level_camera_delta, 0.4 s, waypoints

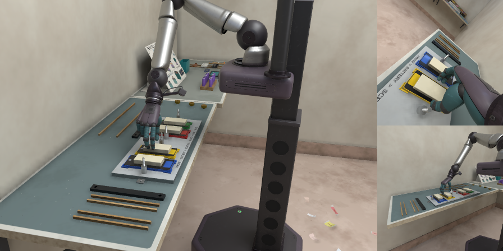R -122 517 1075, 0 100 0, -22 0 -98, 56, tips 15 11 124, 24 82 126, 7 82 125, -10 40 66, -22 39 60. Base. Camera 573, 0 39 92, 100 -1 0

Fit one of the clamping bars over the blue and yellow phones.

R500516501500499500501t500500500i500500500m500500500r500500500l500500499 B500500500
